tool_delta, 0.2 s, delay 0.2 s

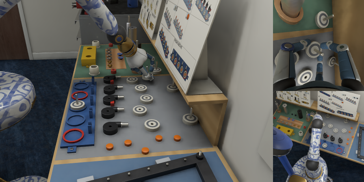R 62 441 959, 53 77 36, 81 -32 -49, 37, tips 0 -33 146, 12 7 140, -26 21 145. Base. Camera 479, 1 49 87, 100 -1 0

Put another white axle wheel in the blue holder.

R465482428488493517491t500508498i506504503m503487498
